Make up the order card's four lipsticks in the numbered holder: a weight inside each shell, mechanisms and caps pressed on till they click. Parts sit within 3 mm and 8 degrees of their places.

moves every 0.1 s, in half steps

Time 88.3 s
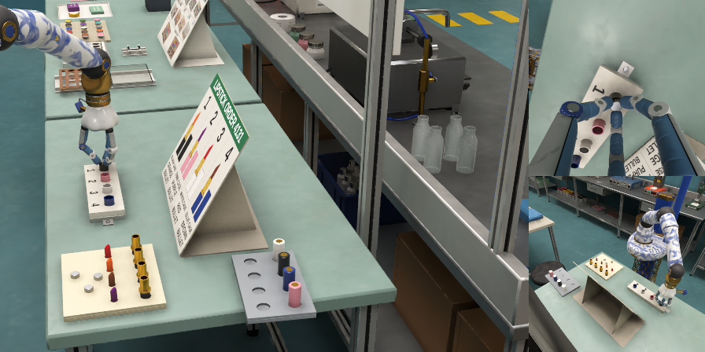C525 R397702714500600500597500524013t500485646i513506646m488506645e360602652

R500498500
hold
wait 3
R500498500
R500496500
R499496497
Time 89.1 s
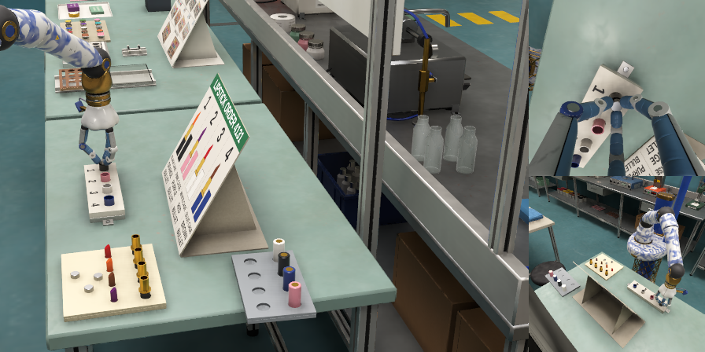C525 R397702714500600500597500524013t500485646i513506646m487507645e360602652

hold
hold
R498500499
hold
hold
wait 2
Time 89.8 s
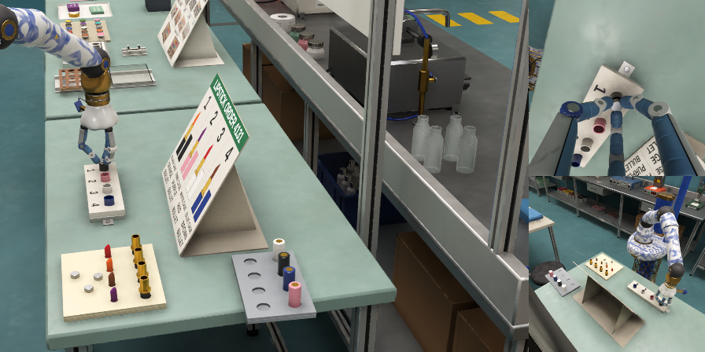C525 R397701714500600500597500524013t500485646i513506646m487507645e360602651

R500504500
R500506500
R501508498
R501506498
R500498500
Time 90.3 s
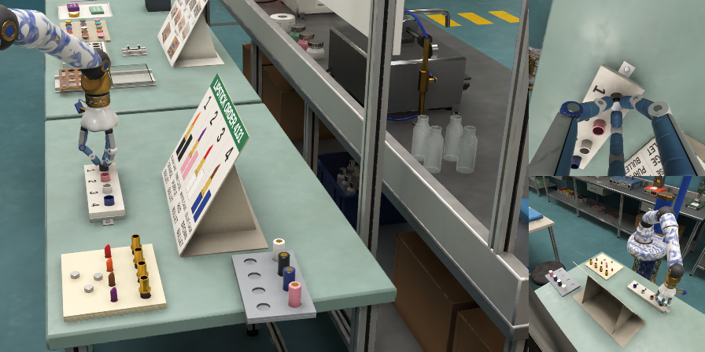C525 R397702714500600501597500524013t500485646i513506645m487507645e360602652

R500498500i493497497m507493496
hold
hold
hold
hold
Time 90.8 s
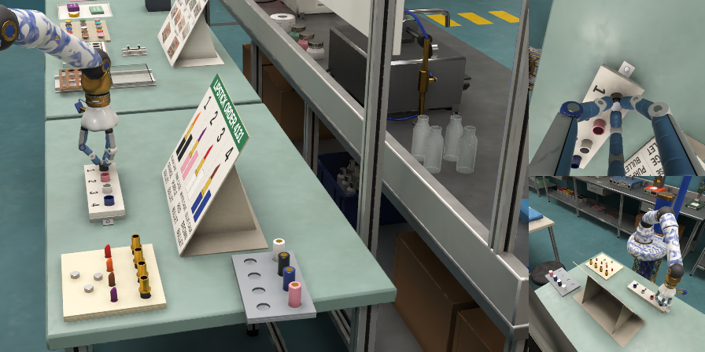C525 R397702714500600500597500524013t500485646i512507646m487506646e360602652

Rt500506497i495497497m507495496
R500500500t500502499i498499499m503498499
R500502500t500499500i501500500m499500500
Rt500499500i501501500m499501500
Rt500498500i502501500m498501500
Rt500498500i502501500m498501500
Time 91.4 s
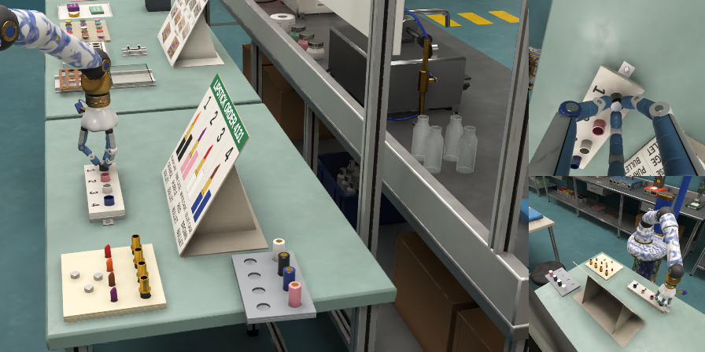C525 R397702714500600500597500524016t500483646i513508646m485507646e360602652

Rt500497500i503502500m497501500
Rt500498500
Ri503501500m498502500
Rt500499501i502501501
Rt500498501i502501501m499502501
hold
Rt500499500
hold
R499498497
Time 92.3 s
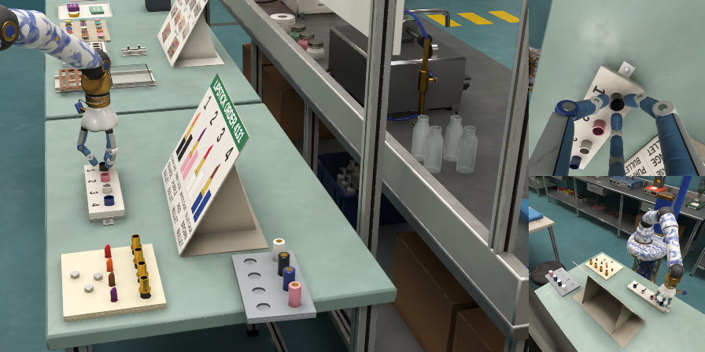C525 R397703714500600500597500524026t500479647i518510647m481510647e360602652

R500486488
R503472476
R504472446
R504482414
R506492392
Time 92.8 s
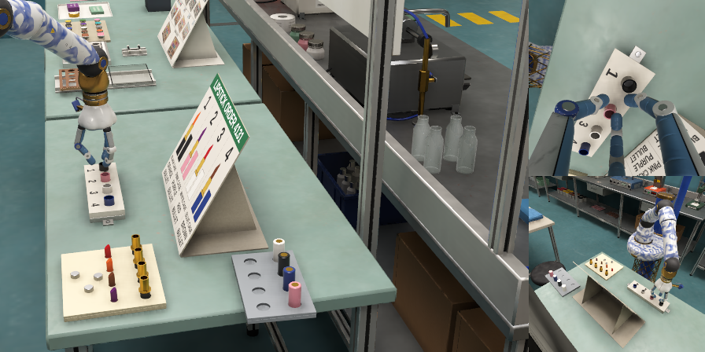C525 R397698703500600501597499524026t500479647i518510647m481510647e359593645

R506498387
R507500386
R506500385
R506500385
R506500385
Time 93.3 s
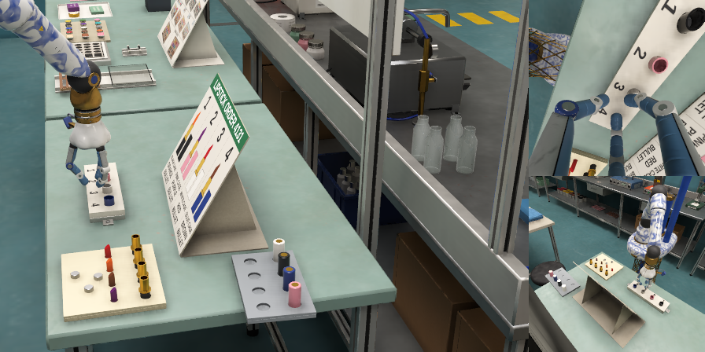C525 R399698674501600501597499524026t500479647i518510647m481510647e359580629

R507500386
R507500386
R507500386
R507500386
R507502386
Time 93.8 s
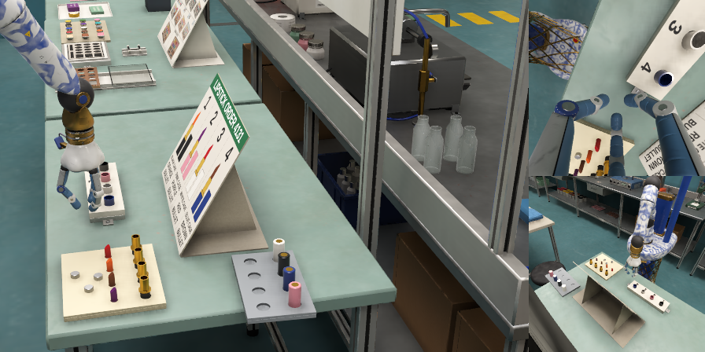C525 R400698644500600501597499524026t500479647i518510647m481510647e359572614

R506502387
R506502387
R507500386
R507500386
R506502387
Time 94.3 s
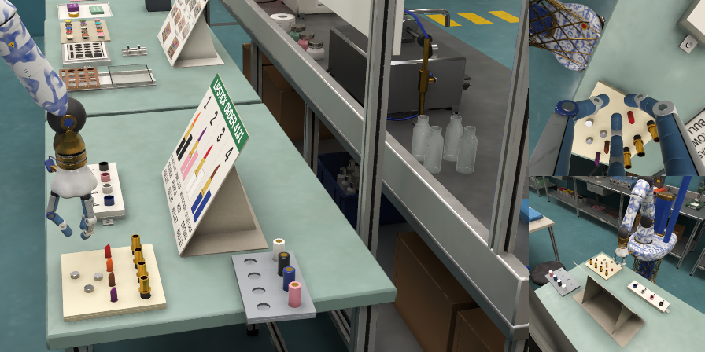C525 R402699614500600501597500524026t500479647i518510647m481510647e358569600

R506504392
R506508404
R505516433
R503522464
R501518487
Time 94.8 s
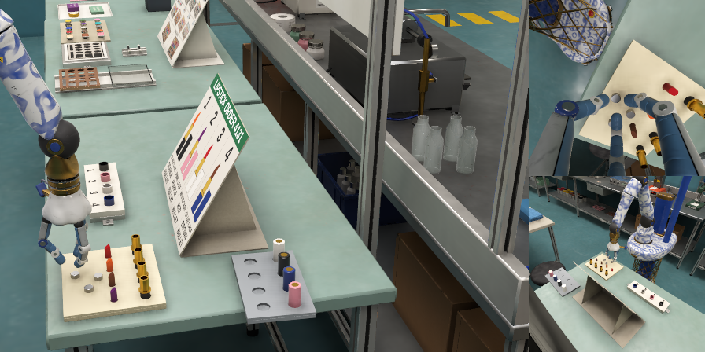C525 R403702593500600501597500524026t500479647i518510647m481510647e361570591

hold
hold
hold
hold
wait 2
R502512501
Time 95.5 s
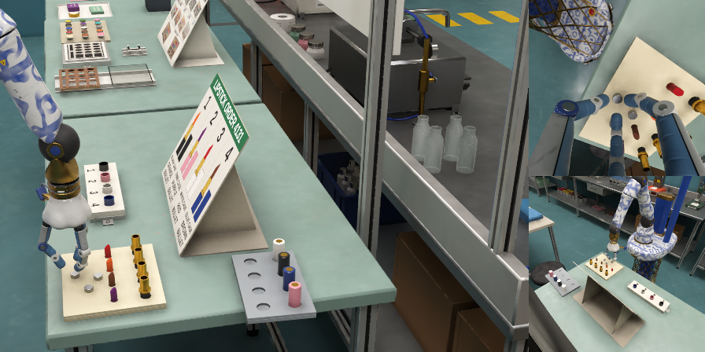C525 R403703593500600500597500524026t500479647i518510647m481510647e362570591

R504526500
R504532500
R502528501
hold
R498506499
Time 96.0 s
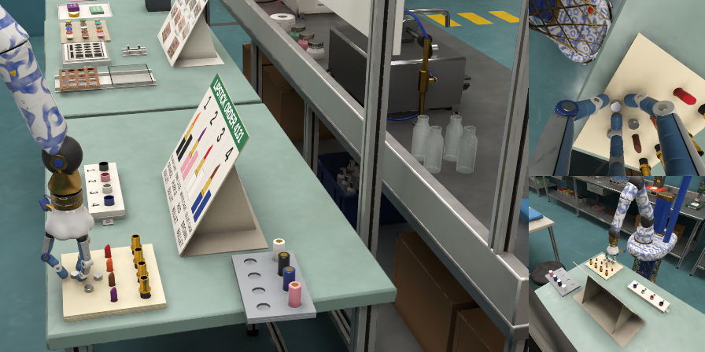C525 R404709593500600500597500524026t500479647i518510647m482510646e368573592

Rm500501500
hold
R500502500m499501500
hold
Rt500499500i501500500
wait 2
Rt500505500i496498500m504498500
Rt500510500i491495500m509495500
Rt500502499i497498499m503498499
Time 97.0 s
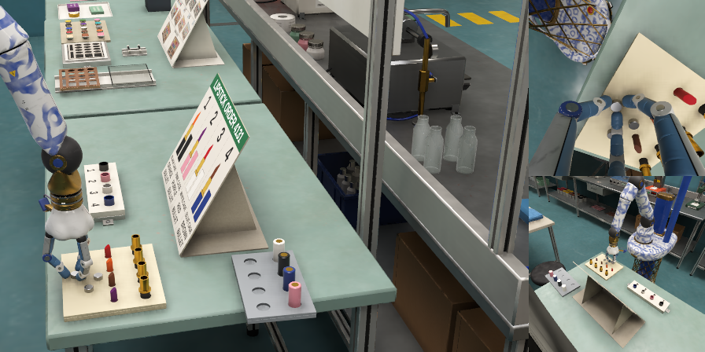C525 R404709593500600500597500524016t500485646i514508646m486508646e368574592

Rt500505498i492495497m508495497
Rt500507496i490494494m510494494
Ri490495495
R500488500
R500466500
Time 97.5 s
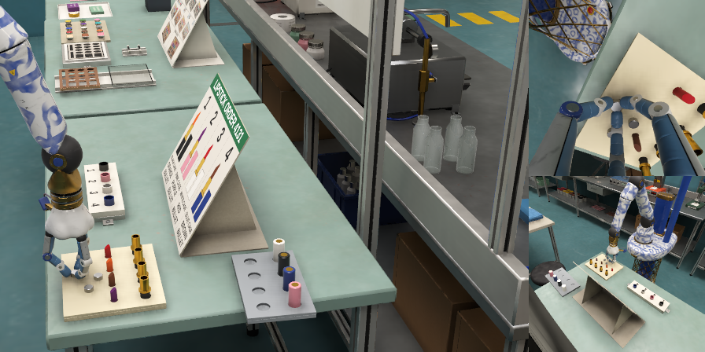C525 R404708593500600500597500524013t500485645i512507645m487507645e368573592

R500446516
R498434546
R499442576
R497466598
R496486612
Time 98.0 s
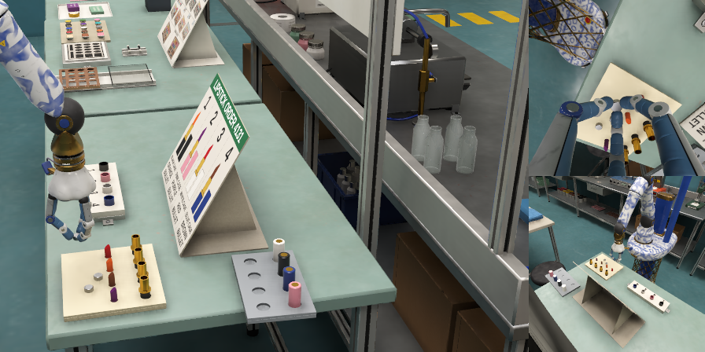C525 R403695610500600500597500524013t500485645i512507645m487507645e356567597

R496496616
R493500617
R495500618
R496500616
R496500616
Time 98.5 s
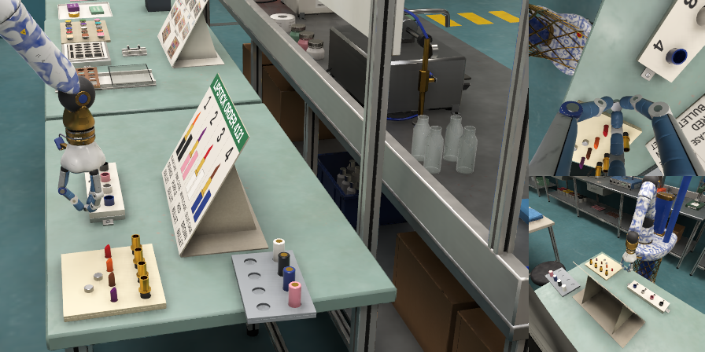C525 R402695640500600500597500524013t500485645i512507645m487507645e357571610

R496500616
R496500616
R496500616
R496500616
R495500618
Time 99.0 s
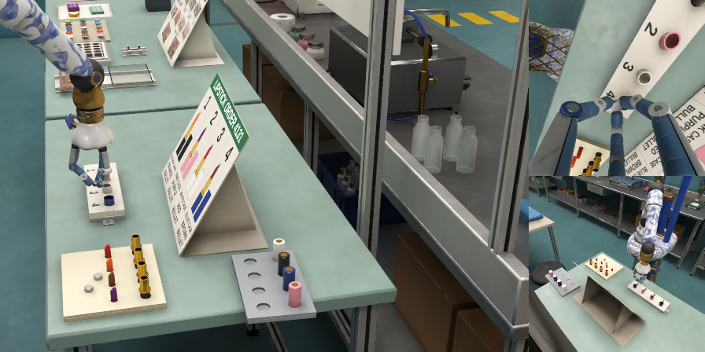C525 R402695671500600499597500524013t500485645i512507645m487507645e360578625

R496502616
R496502612
R498506606
R497512584
R498522550
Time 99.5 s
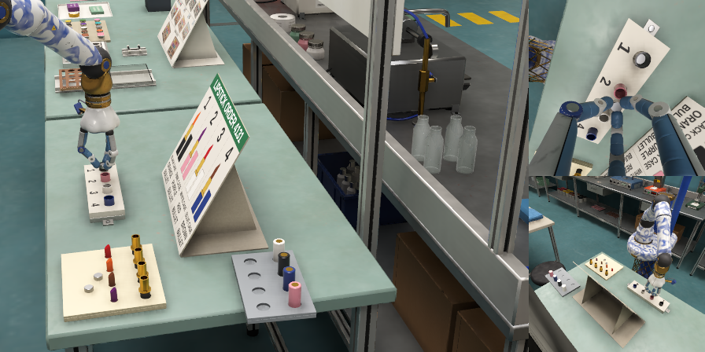C525 R401696696500600499597500524013t500485645i512507645m487507645e361590640

R499520521
R501510505
hold
R501500498
hold
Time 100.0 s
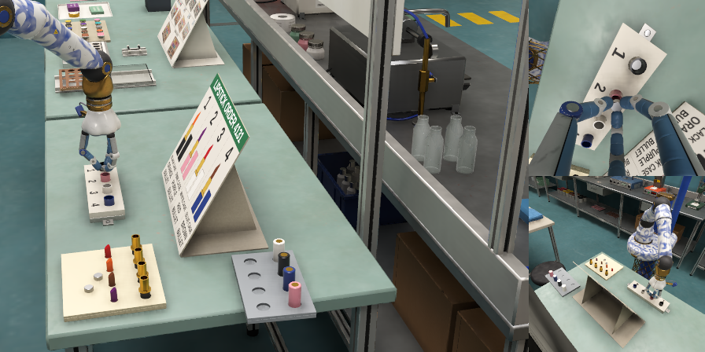C525 R401699698500600500597500524013t500485645i512507645m487507645e362592642

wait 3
R498502499
R499504497
R499508497
R501508498
R500510500
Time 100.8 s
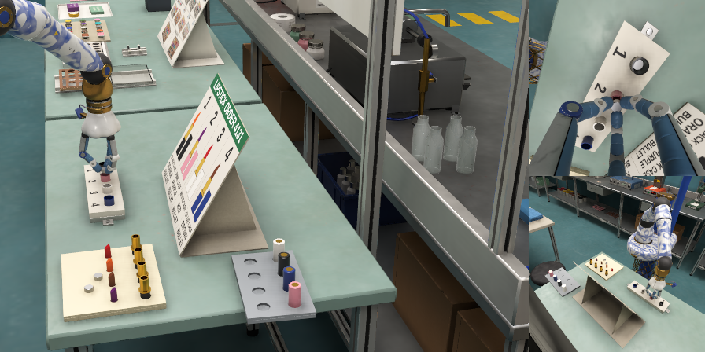C525 R401700698500600500597500524013t500485645i512507645m487507645e362593642

R500508500500502500500
R498508499
R498508499
R500508500
hold
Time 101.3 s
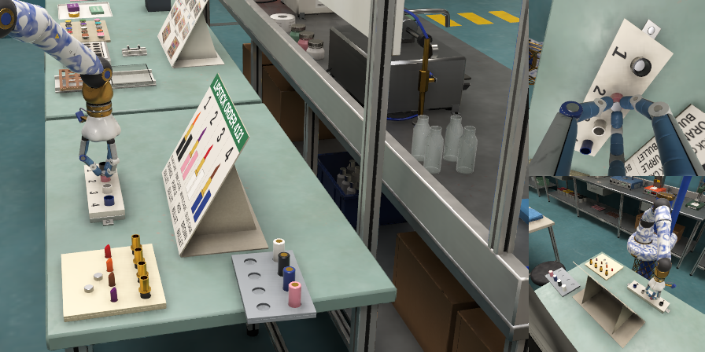C525 R401703698500600500597500524013t500485645i512506645m487507645e363594643

R500500500
hold
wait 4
Rt500504498i495498498m505497498
Rt500501500i499500500m501499500
Rt500499500i501500500m499500500
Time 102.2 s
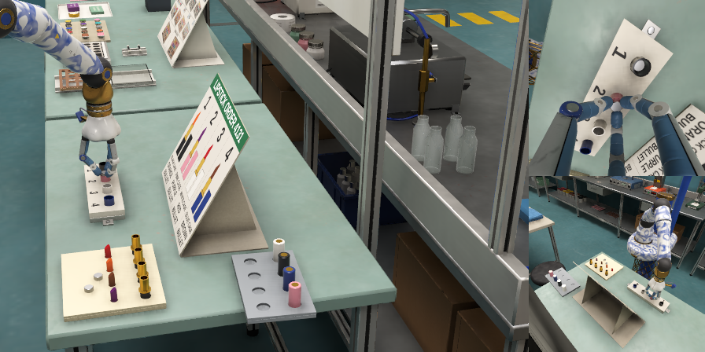C525 R401702698500600500597500524014t500484646i513507646m487507646e363594643

Rt500498500i501501500m499501500
Ri502501499m498501499
Rt500498500m498501500
Ri502501500m498501500
Rt500498500i503502501m498501501
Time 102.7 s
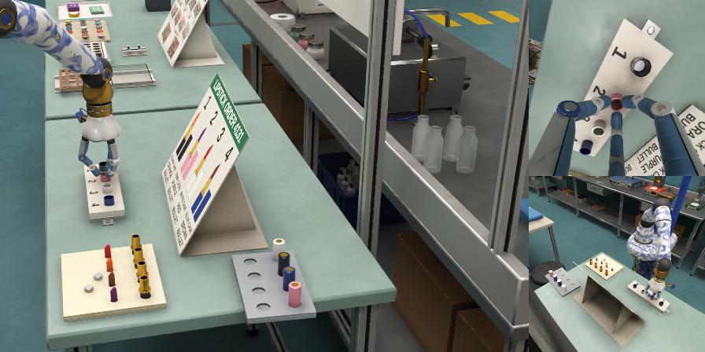C525 R401703698500600500597500524021t500481646i516509645m484509646e363594643

Rt500498500i503502501m498502501
R500500500t500498501i503502501m498502501
Rt500498501m498501501
hold
R500494496500496500500
R501480487500488500500
R504472465500482500500
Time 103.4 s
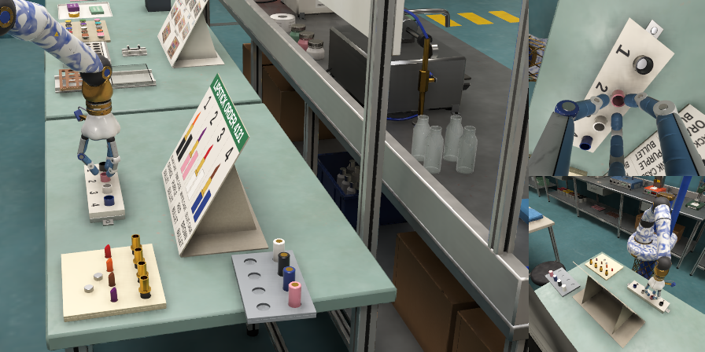C525 R401700696500600500596500529026t500479647i518510646m482510647e363592642

R509478433500478500500
R514488406500478500500
R515494393499478502500
R515498388499478502500
R515500388497478501500
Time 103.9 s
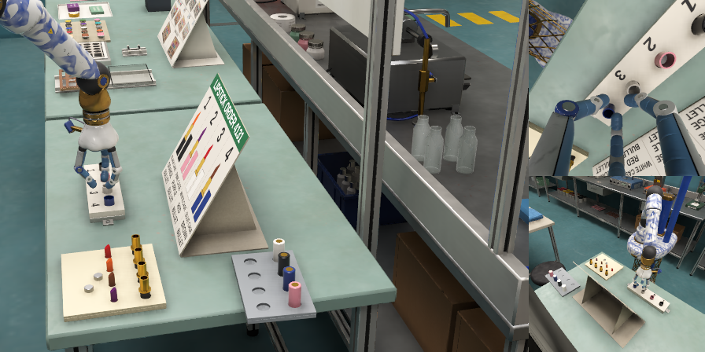C525 R404698671500600501588500547026t500479647i518510646m482510647e364582627

R515500388498478499500
R515500388500480500500
R516500386499480502500
R516502386497478501500
R515502388497478501500
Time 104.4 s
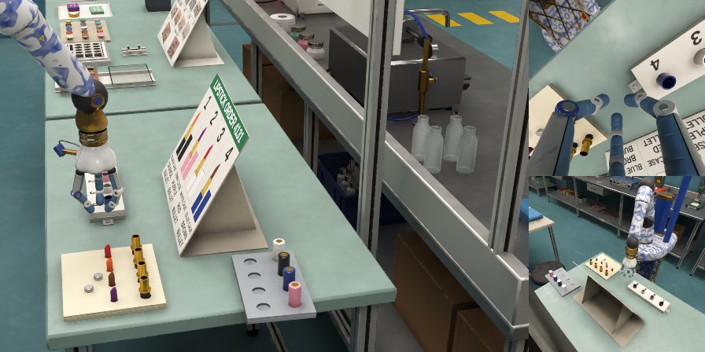C525 R408699642500600500577500564026t500479647i518510646m482510647e365575611

R515500388500478500500
R515500388500480500500
R515500388498480499500
R514502390497478501500
R517502389499478502500
